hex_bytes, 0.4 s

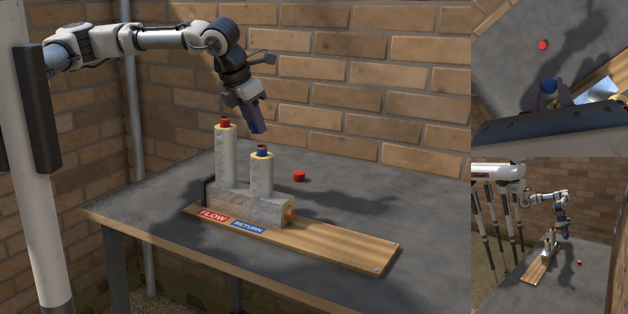R 43 311 1035, 34 92 20, 51 0 -86, 28. Base. Camera 483, -1 35 94, 100 2 0

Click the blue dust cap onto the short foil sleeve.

67BAA35C47A77F18BDFFF800800800
